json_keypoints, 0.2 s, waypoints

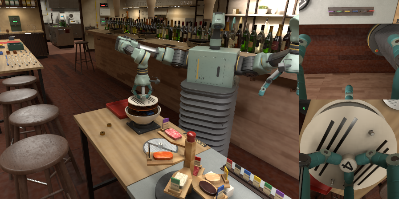R 379 -299 954, 0 0 -100, 89 -45 0, 24, tips 0 -22 132, 17 10 132, -16 9 132. L 527 363 1141, 0 0 -100, 0 -100 0, 142, tips 0 82 147, 71 -41 147, -71 -41 147. Base. Camera 1375 259 1411, -82 -43 -37, -46 89 0
{"right": {"points": [379.3, -299.1, 1074.0, 358.9, -289.2, 954.0, 398.6, -309.0, 953.9], "thumb": [0.0, -22.2, 132.2], "index": [17.1, 9.9, 132.5], "middle": [-16.4, 9.1, 132.2]}, "left": {"points": [527.1, 363.5, 1260.7, 526.9, 282.3, 1140.8, 526.8, 444.4, 1140.6], "thumb": [0.0, 82.0, 146.6], "index": [71.1, -41.0, 146.5], "middle": [-71.1, -41.0, 146.5]}, "base": [0.0, 0.0, 0.000]}

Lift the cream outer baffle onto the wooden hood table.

{"right": {"points": [380.2, -299.3, 1098.7, 366.8, -292.8, 978.7, 393.1, -305.9, 978.6], "thumb": [0.0, -15.6, 128.7], "index": [7.6, 4.4, 126.5], "middle": [-8.1, 4.4, 126.7]}, "left": {"points": [526.9, 363.4, 1260.9, 526.8, 282.3, 1140.9, 526.7, 444.4, 1140.8]}}
